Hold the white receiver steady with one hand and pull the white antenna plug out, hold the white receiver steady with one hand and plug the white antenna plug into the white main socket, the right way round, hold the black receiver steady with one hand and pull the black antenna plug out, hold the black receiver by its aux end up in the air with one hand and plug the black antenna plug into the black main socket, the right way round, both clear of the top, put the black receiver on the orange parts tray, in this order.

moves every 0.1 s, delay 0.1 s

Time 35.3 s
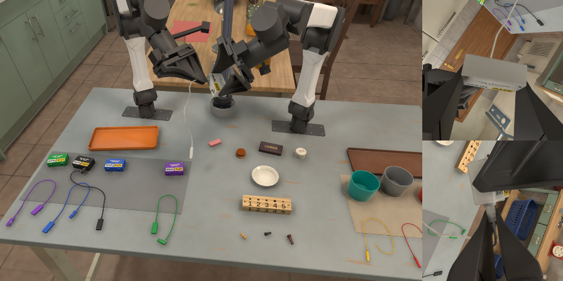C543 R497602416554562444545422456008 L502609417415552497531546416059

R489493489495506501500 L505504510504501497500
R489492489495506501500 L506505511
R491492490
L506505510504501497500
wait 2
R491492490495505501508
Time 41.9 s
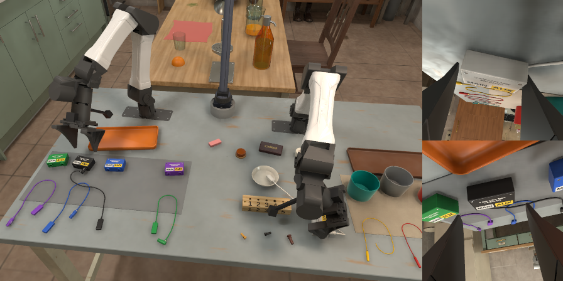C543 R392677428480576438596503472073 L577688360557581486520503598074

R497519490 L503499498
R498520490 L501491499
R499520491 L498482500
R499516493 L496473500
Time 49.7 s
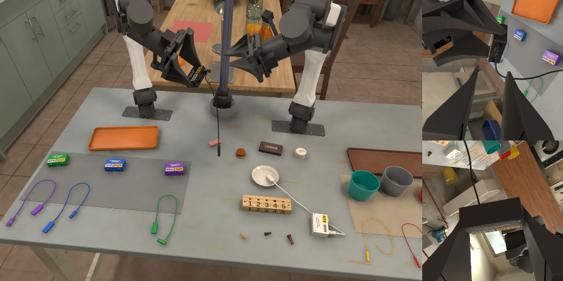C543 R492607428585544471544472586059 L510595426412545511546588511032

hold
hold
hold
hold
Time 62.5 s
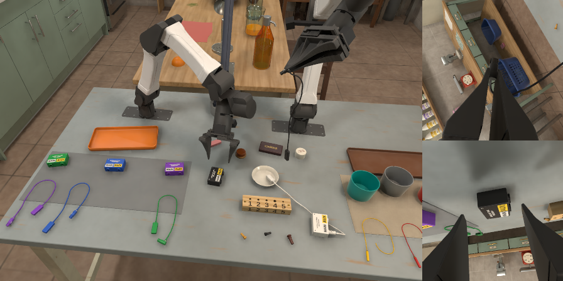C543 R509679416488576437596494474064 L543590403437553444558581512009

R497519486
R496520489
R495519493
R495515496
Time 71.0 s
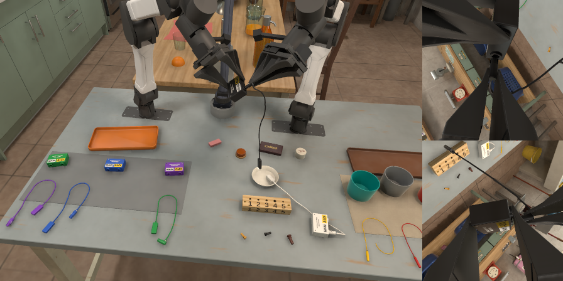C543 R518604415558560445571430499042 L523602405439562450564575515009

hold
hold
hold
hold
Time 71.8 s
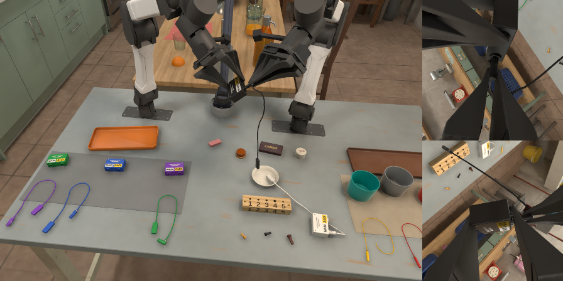C543 R518604415558560444571430499042 L523602406439562451564575515009

hold
hold
hold
R508487499497498494500 L497503502501500500500
R512478498495496491500 L495506504503501500500
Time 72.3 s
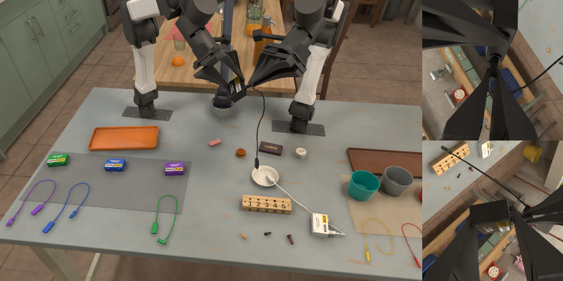C543 R518604415558560445571430499042 L523602406439562451564575515009

R516470498493495488500 L494509505503503500500
R522459499490493484500 L492513507503506500500
R528441502485491478500 L489519511504509499500
R534421506480488472500 L486526514508511498500
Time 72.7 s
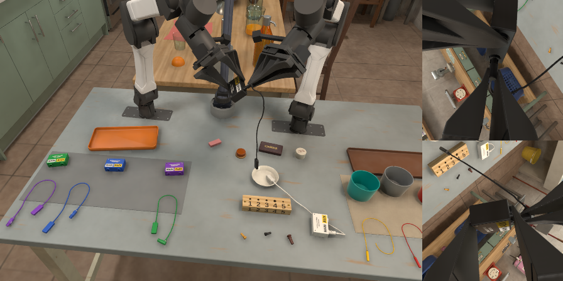C543 R518603415559559445570429500042 L523602406438561450564576513009

R540401513476484465500 L483532519516510497500
R544381520471480459500 L481537523523508496500
R547366526467477454500 L479541526529507495500
R549356531464475451500 L478544529531507494500
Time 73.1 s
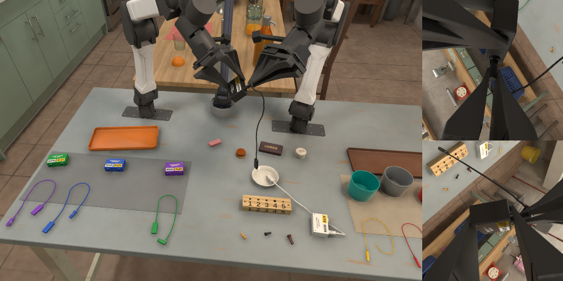C543 R519602415560557444569428501042 L522603405439561450563576516009

R547355532464475451500 L478543531527511495500
R547356533 L478544532522516496500
L478544532520519497500
R545362532466476453500 L479543531519519497500
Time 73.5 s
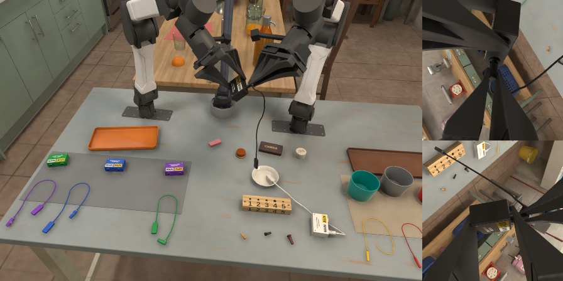C543 R520601414561556444568427502042 L522603405440562450564575517009

R538391522473481462500 L484534525517513498500
R530426513482487473500 L490524519514508499500
R515461506491494486500 L495512510509504500500
R500494501499500499500 L499502502503501500500
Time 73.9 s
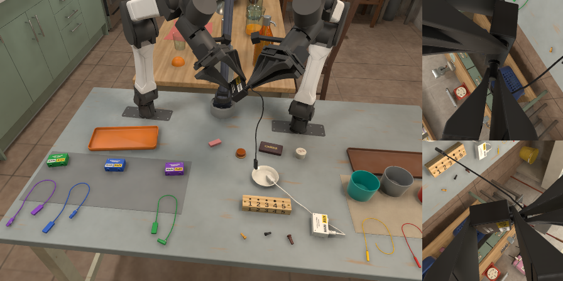C543 R519602415560558445569428500042 L522603405439561449564576514009

R490511501504503506500 L502495499499499501500
R484521501506504510500 L504489496496498501500
R485524501507504509500 L505488496
hold
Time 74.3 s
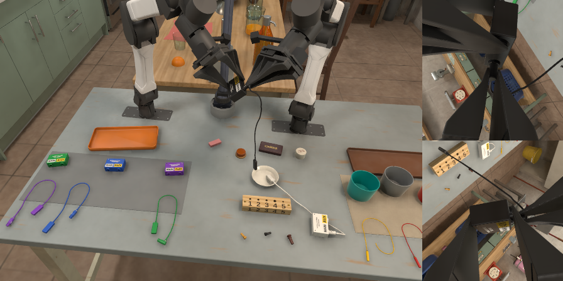C543 R517604415557560445572430498042 L522603405438561450563576515009

L505488496495497501500
R486523501506503509500
L505488496
hold
L505488496495497501509
hold
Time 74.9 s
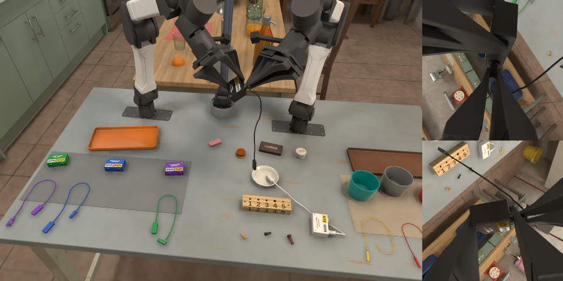C543 R517604415557561445571430498042 L522603405438561451563576516009

L505488496494497501510
hold
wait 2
L505489497495498501510
L506487499
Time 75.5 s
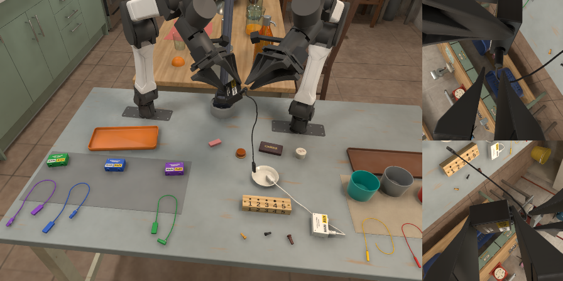C543 R515607416554565446574434494042 L522603405439561449563576515019

L509485502
R496507498 L513482509496499502500
R494507499500500503500 L517480514497499502505
R487505503498499504500 L522478516498498501500
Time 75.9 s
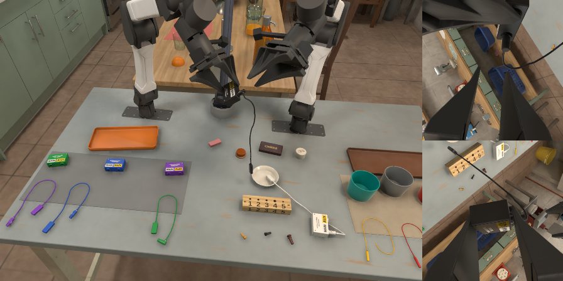C543 R514608416552567447576435493042 L525599405439559447562577514029

R478501509496498505500 L528478515498496501509
R467496518494496506500 L535482511498492501500
R459492525491494507500 L539487506497489502511
R453493529489493508500 L544491500497485501500
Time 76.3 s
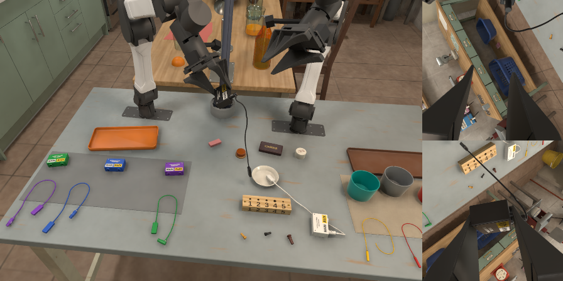C543 R508611419549570447581441497042 L535592410442557442560578516043

R450497531489492509500 L547495495498483501511
R450501531490492510500 L547500493500482501500
R450505531491492511500 L545502492500482501508
R451507532491491510500 L539503494500484501500
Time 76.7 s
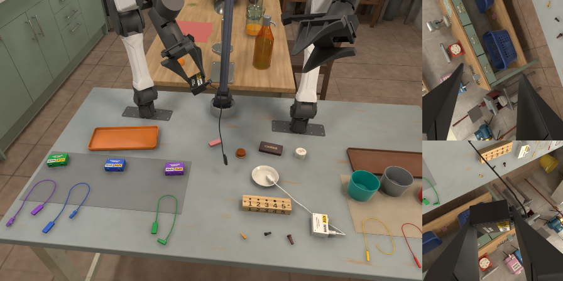C543 R489610431546568443587452513042 L553590407456553428554580526065

R452508532491491510500 L532503496500486501500
R456512531493492510500 L522502497500490500500
R461518529495492510500 L513500498500495500500
R464528525497493510500 L507500500500498500500
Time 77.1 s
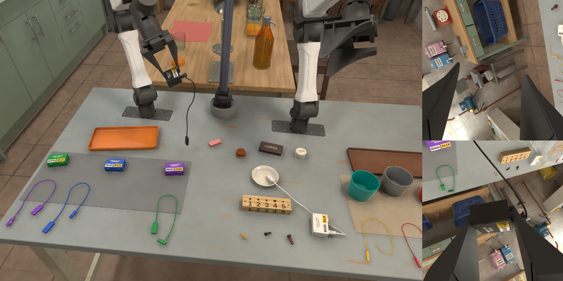C543 R471614443541569440591468526042 L565590404471553420547580536073

R466536520498494509500
R466541514499495509500
R465542509499496508500
R463543505499496507500
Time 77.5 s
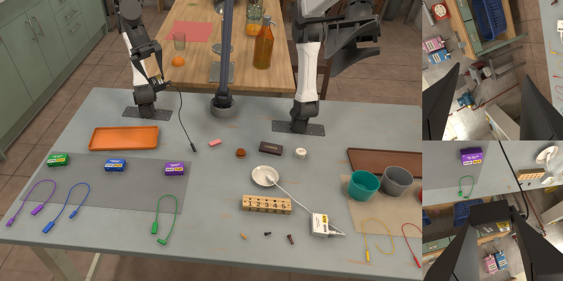C543 R456627452536573442592482534042 L567590404473553420546580537073

R462543503498496506500
R461543502498496506500
R461543502498497506500
R460544502498498506500
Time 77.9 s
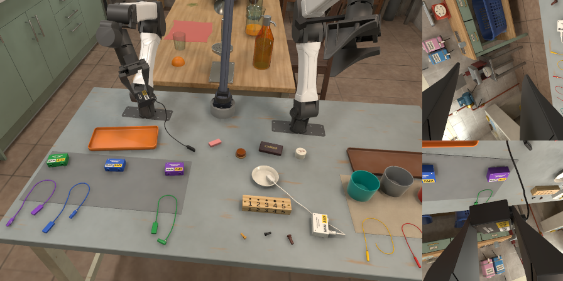C543 R441644454531576443592491539042 L567590404473553420546580537073

R459545503499498506500
R460543501499498506500
R461541500498498505500
R466536500498498504500
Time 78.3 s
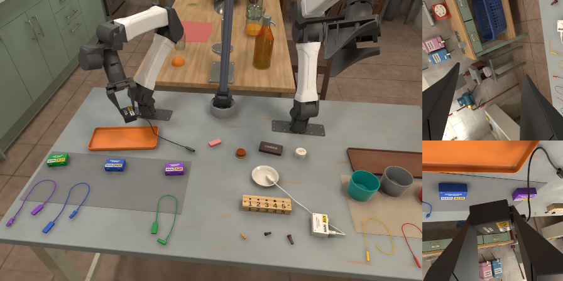C543 R425662456526579444591500542042 L567590404473553420546580537073

R473529500498498503500
R482521499499499501500
R490514499499500500500
R496507499
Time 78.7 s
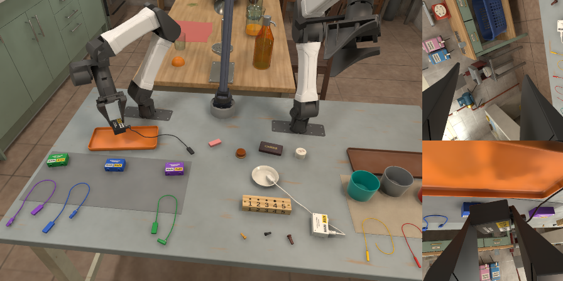C543 R413673456522580444589507545042 L567590404473553420546580537073

hold
hold
hold
R501506500
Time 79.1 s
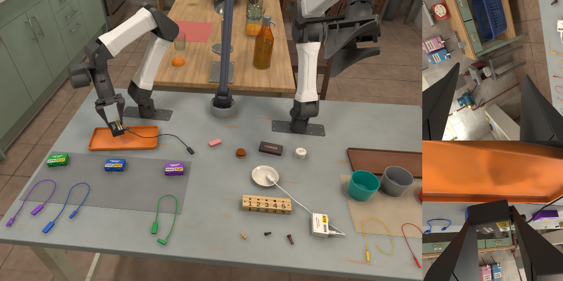C543 R411675456522580444589507544042 L567590404473553420546580537073

R502512502500500498500
R503517502
R503519501
R502519500499501499500
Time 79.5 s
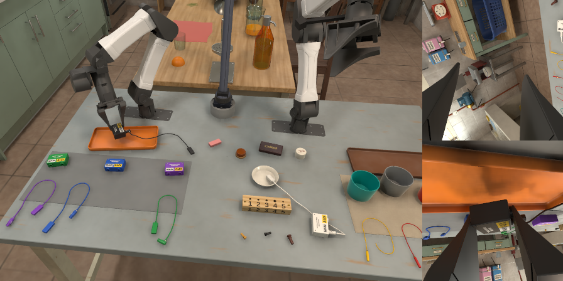C543 R412680458523580445589505544042 L567590404473553420546580537073

R501517500
R500513499
R501510499499500499500
R501506499
